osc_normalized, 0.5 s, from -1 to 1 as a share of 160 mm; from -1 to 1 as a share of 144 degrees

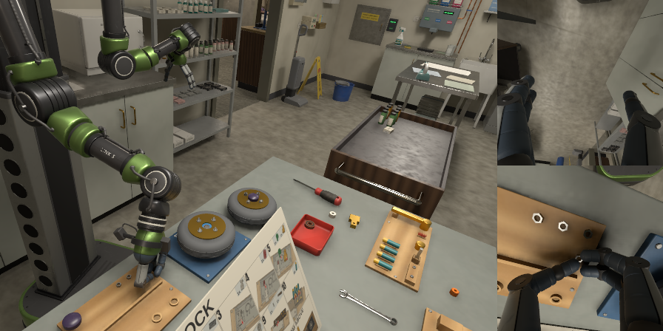R 507 -365 8, 0 0 -100, -6 100 0, 0, tips 0 -9 128, 12 9 131, -12 7 130. L 166 550 193, 4 13 -99, -98 17 -1, 126, tips 0 75 145, 12 -74 147, -12 -74 147. Base. Camera 781 -837 648, -14 85 -50, 97 23 12

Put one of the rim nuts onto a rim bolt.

[0.002, 0.000, 0.100, 0.000, 0.000, 0.000, 1.00, 0.000, 0.000, 0.000, 0.000, -0.007, -0.001, 0.000, 0.000, 0.000, 0.000, 0.000, 0.000, 0.000, 0.000, 0.000, -1.00, 0.000, 0.000, 0.000, 0.000, 0.000, 0.000, 0.000, 0.000, 0.000, 0.000, 0.000, 0.000]
